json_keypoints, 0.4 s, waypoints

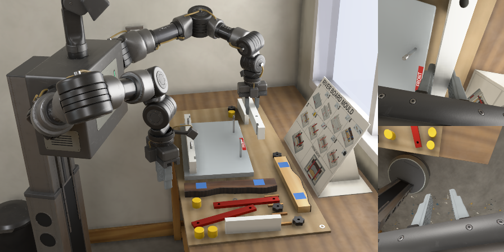R 396 -289 1135, 0 0 -100, 65 -76 0, 34. L 550 458 1005, 0 0 -100, 96 29 0, 25. Base. Camera 751 -1426 1904, -21 87 -45, 97 22 -4
{"right": {"points": [396.3, -288.5, 1255.3, 378.5, -268.6, 1135.3, 413.7, -309.4, 1135.4]}, "left": {"points": [550.0, 457.9, 1125.3, 571.8, 464.8, 1005.4, 528.9, 451.6, 1005.3]}, "base": [0.0, 0.0, 0.000]}

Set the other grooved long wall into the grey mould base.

{"right": {"points": [396.2, -288.9, 1255.2, 378.6, -268.9, 1135.1, 413.7, -309.7, 1135.3]}, "left": {"points": [527.8, 401.1, 1156.7, 537.8, 403.5, 1036.7, 518.5, 398.1, 1036.6]}, "base": [0.2, 0.0, 0.000]}
